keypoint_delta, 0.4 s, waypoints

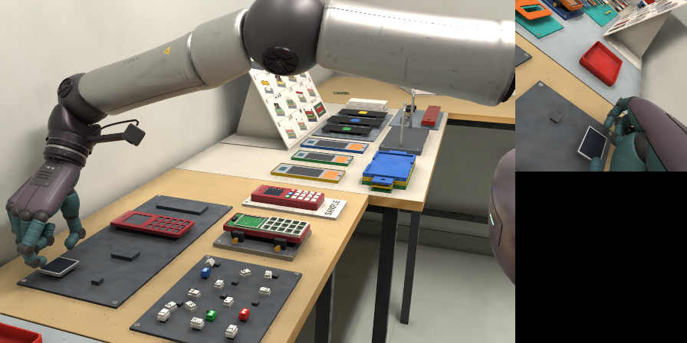R -281 364 699, 0 100 0, -36 0 -93, 27, tips 17 18 107, 17 76 108, 6 43 74, -10 40 66, -21 39 59. Base. Camera 385, 0 31 95, 100 -1 0

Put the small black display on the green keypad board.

R500516499503500504498500497t499499499i500500500m500500499r500500500l500500500
